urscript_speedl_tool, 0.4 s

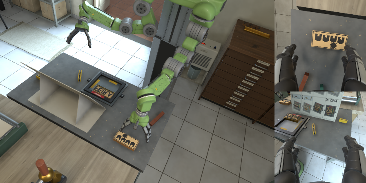R -280 867 1171, -7 61 -79, -100 0 9, 126, tips 18 -74 147, 18 74 147, -18 74 146, -18 -74 147. L 120 937 552, -7 98 -16, -94 0 35, 126, tips 18 74 147, 18 -74 147, -18 -74 147, -18 74 147. Base. Camera 1007, 10 74 67, 99 -14 0

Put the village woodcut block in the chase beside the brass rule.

speedl(in_tool([0.000, 0.000, 0.001, 0.00, 0.00, 0.00]), a=5) # right
rq_move(0) # right
set_thumb([0.000, 0.000, 0.000]) # right
set_index([0.000, 0.000, 0.000]) # right
set_middle([0.000, 0.000, 0.000]) # right
set_ring([0.000, 0.000, 0.000]) # right
speedl(in_tool([0.001, 0.000, 0.001, 0.00, 0.00, 0.00]), a=5) # left
rq_move(0) # left
set_thumb([0.000, 0.000, 0.000]) # left
set_index([0.000, 0.000, 0.000]) # left
set_middle([0.000, 0.000, 0.000]) # left
set_ring([0.000, 0.000, 0.000]) # left
set_base([0.052, 0.147, -0.238])
